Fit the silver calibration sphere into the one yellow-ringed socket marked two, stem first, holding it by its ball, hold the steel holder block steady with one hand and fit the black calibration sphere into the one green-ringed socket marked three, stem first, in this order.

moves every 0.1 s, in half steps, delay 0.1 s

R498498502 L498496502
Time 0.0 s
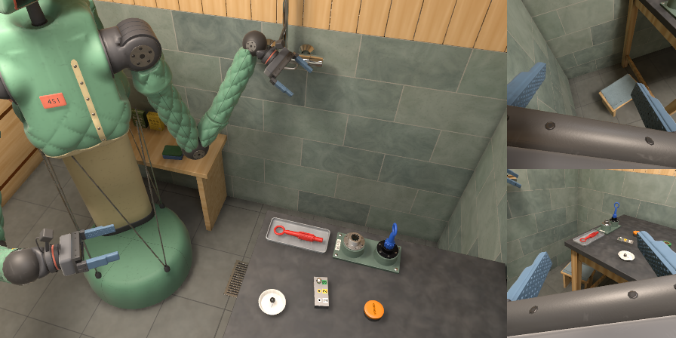C548 R407732400593507535536470412110e273803438 L538738566576550458438533428110e431815570

L498500486502502500500
L498506461504506503492
L498510437507512505500
L498514419509516507486
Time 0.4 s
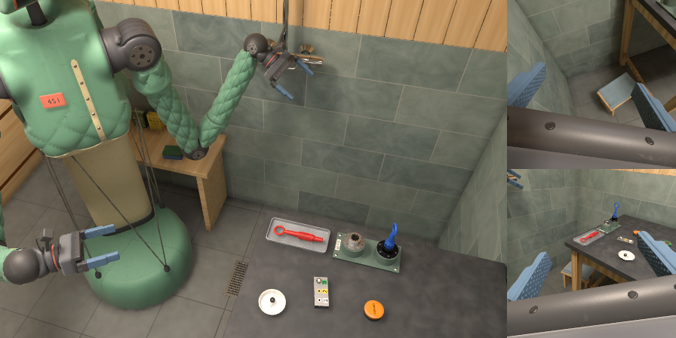C548 R407732400593507535536470412110e273803438 L538739560573552456436533431102e431815569

L498518407511516508500
L498520396513518510494e519496497
R496496501 L497518390513520510500e527494498
L497520390513520510494e532494491
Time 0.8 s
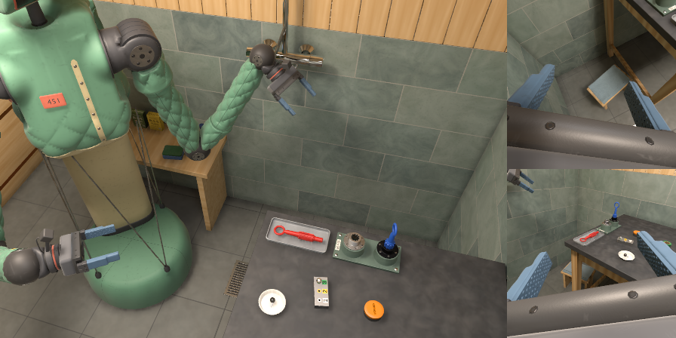C548 R407732400593507535536470412110e273803438 L539744539564561453425534443090e433814568

L496520392513520510500e535494485
L497518388513522510495e541492482
L496518394511520510500e542490478
L497518398511518510494e542490476
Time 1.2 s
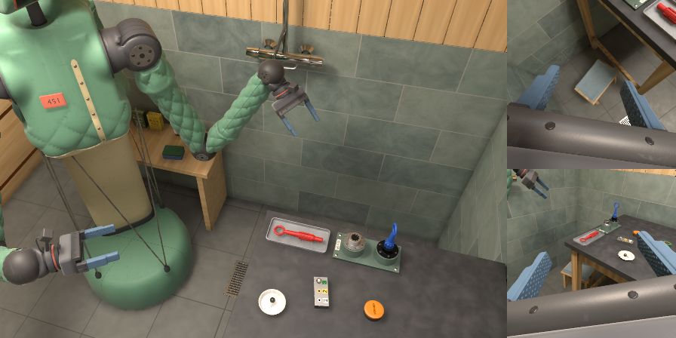C548 R407732400593507535536470412110e273803438 L539749515552570450415533458079e441813566

L497518400511518508500e545488472
L498518396511520508494e548486467
L497520390513520510500e551484459
L496518392513520510494e551480455
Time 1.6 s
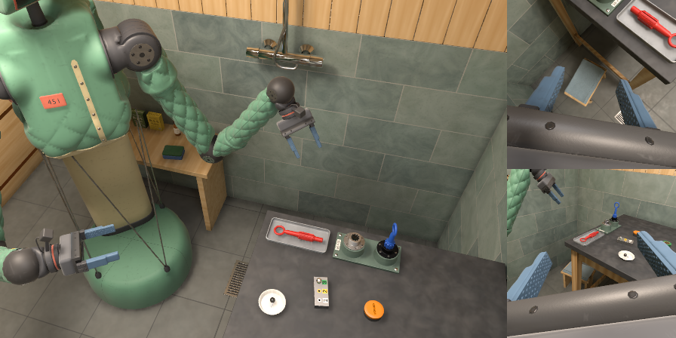C548 R407732400593507535536470412110e273803438 L539754489538579451408529475067e453810558

L496518394511520510500e550480453
L499516401511518510494
L499516401511520510500
L497516398511520510494
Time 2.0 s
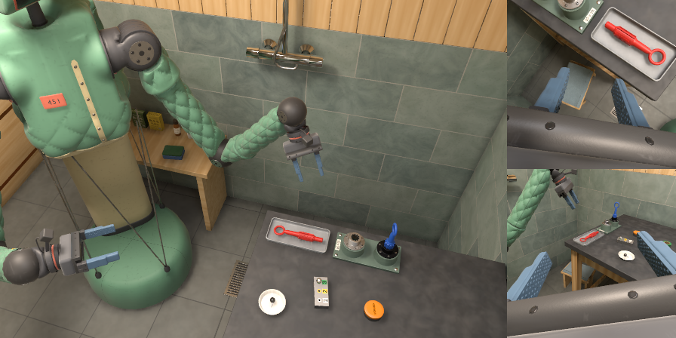C548 R407732400593507535536470412110e273803438 L539759469527585454404524489055e461806551

L496518394511520510500e544474438
L496516392513520508495e551468447
L498516396511518508500e561460461
L499514403511518510494e572452477
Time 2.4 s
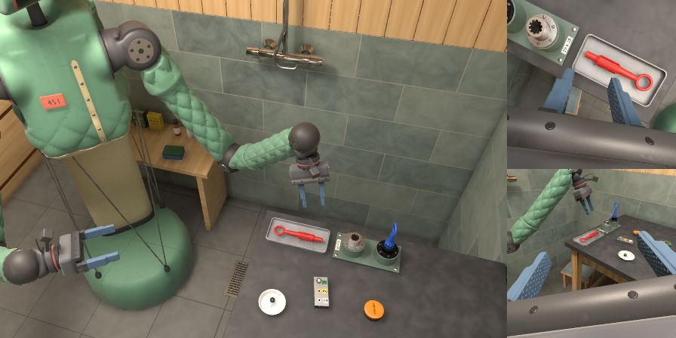C548 R407732399593507535536470412110e273803438 L539764443513591460402517508044e474799537

L499516401511518510500e570448468
L499516399511520510494e569442460
L498518396511520510500e554448441
L498516396511518510495e552442435
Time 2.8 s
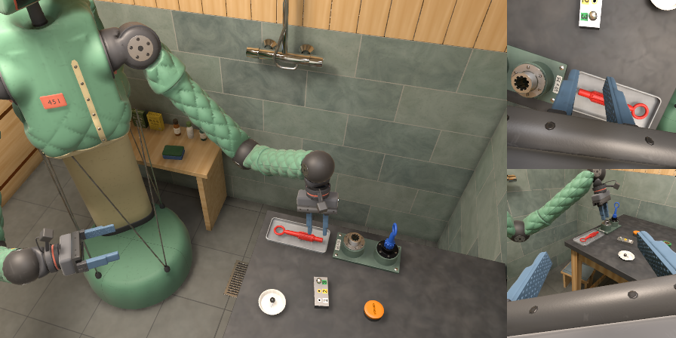C548 R407732400593507535536470412110e273803438 L540769421500595468403508523032e488787529

L497520404509516507500e546446440
L498526421507514507500e525460441
L497536443505510505500
L496540463502506502500
